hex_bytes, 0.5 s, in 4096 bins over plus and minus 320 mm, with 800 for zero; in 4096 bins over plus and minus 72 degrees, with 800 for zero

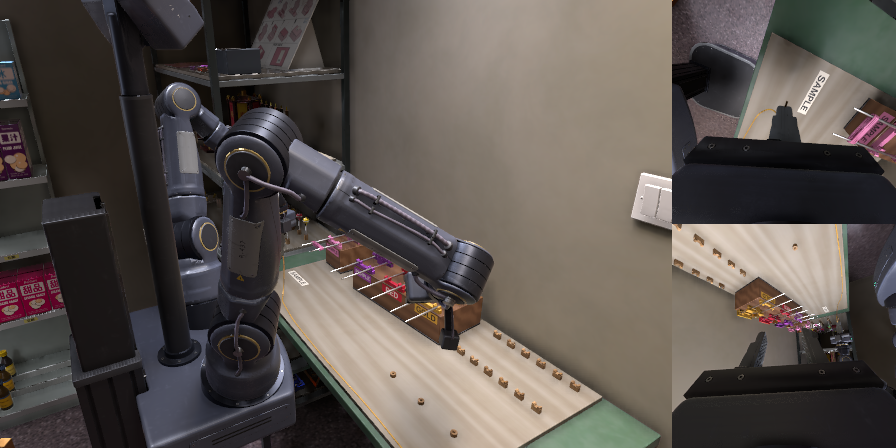R 160 440 741, -3 62 79, -100 1 -4, 50. L -180 596 1262, 1 100 1, 66 -1 75, 0. Base. Camera 1522, -1 37 93, 100 2 0

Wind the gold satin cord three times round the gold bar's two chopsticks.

8028007FE8008008008C65907AE5D47E27E24A4FFF800800800
